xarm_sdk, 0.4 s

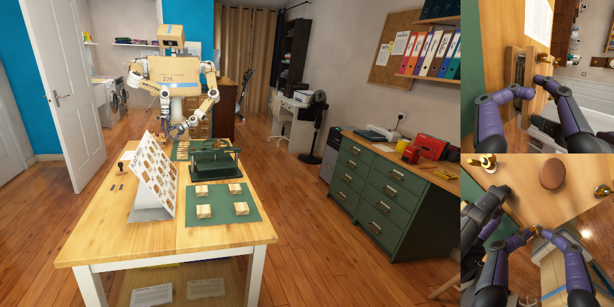R 287 -114 884, 0 0 -100, -77 -63 0, 12, tips 0 -15 146, 0 14 147. L 364 -124 870, 8 -90 -43, 3 -43 90, 0, tips 0 0 146, 0 -11 108. Base. Camera 1986 -213 1464, -85 32 -41, 33 94 5
right.set_servo_cartesian([287.1, -114.0, 883.6, 179.8, -0.2, -50.7])
right.set_gripper_position(84)
right.move_thumb(0.0, -14.9, 146.2)
right.move_index(0.0, 14.1, 146.7)
left.set_servo_cartesian([364.0, -124.4, 870.3, 115.4, -0.3, 5.1])
left.set_gripper_position(0)
left.move_thumb(0.0, 0.5, 146.3)
left.move_index(0.0, -10.7, 108.2)
base.move(0.0, 0.0, 0.0)

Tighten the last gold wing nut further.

right.set_servo_cartesian([287.2, -113.9, 883.3, 179.7, -0.1, -77.4])
right.set_gripper_position(0)
right.move_thumb(0.0, -12.7, 145.5)
right.move_index(0.0, 11.1, 145.6)
left.set_servo_cartesian([362.3, -121.0, 860.1, 116.8, -0.1, 5.1])
left.move_thumb(0.0, -20.5, 134.3)
left.move_index(0.0, -11.1, 108.9)
base.move(0.0, -0.1, 0.0)
